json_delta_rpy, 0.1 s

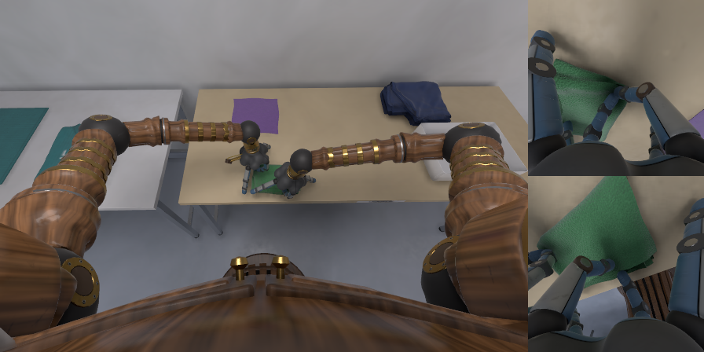R 501 -104 835, 14 12 -98, -97 -19 -16, 13, tips 0 -16 178, 141 0 162, 0 16 178, -144 0 160. L 602 15 827, 4 -8 -100, 46 88 -5, 0, tips 0 9 175, 129 0 171, 0 -7 174, -129 0 170. Base. Camera 102 -2 1704, 46 -1 -89, -3 -100 0

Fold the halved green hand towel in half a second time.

{"right": {"position": {"x": -1.1, "y": -3.6, "z": 0.1}, "grip": 0.01, "thumb": {"thumb_x": 0.0, "thumb_y": -8.7, "thumb_z": 4.5}, "index": {"index_x": 2.9, "index_y": 0.0, "index_z": -2.7}, "middle": {"middle_x": 0.0, "middle_y": 13.1, "middle_z": 8.3}, "ring": {"ring_x": -2.9, "ring_y": 0.0, "ring_z": -2.9}}, "left": {"grip": 0.01, "thumb": {"thumb_x": 0.0, "thumb_y": 1.2, "thumb_z": 1.4}, "middle": {"middle_x": 0.0, "middle_y": -1.4, "middle_z": 1.3}, "ring": {"ring_x": 2.7, "ring_y": 0.0, "ring_z": 0.5}}}
